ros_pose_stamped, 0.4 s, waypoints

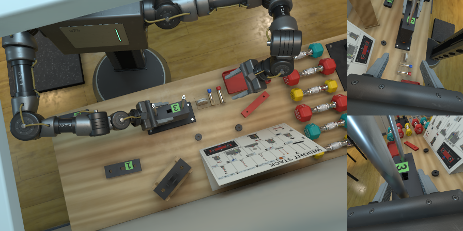R 398 238 171, -19 89 -41, 98 21 0, 56. L 345 486 287, 13 -63 -77, -98 -21 0, 72. Base. Camera 628 241 1311, -18 2 -98, 7 100 0
right_pose: {position: {x: 0.3978, y: 0.2377, z: 0.1707}, orientation: {x: -0.526, y: -0.653, z: -0.343, w: 0.423}}
right_gripper: {position: 0.0560}
left_pose: {position: {x: 0.3449, y: 0.4861, z: 0.2872}, orientation: {x: 0.731, y: -0.591, z: 0.266, w: 0.216}}
left_gripper: {position: 0.0720}
base: {forward: 0.0000, left: 0.0000, turn_left: 0.000}

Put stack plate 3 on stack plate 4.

right_pose: {position: {x: 0.3979, y: 0.2371, z: 0.1705}, orientation: {x: -0.526, y: -0.653, z: -0.344, w: 0.423}}
right_gripper: {position: 0.0720}
left_pose: {position: {x: 0.3443, y: 0.4858, z: 0.2874}, orientation: {x: 0.730, y: -0.591, z: 0.266, w: 0.216}}
base: {forward: -0.0001, left: 0.0000, turn_left: 0.000}
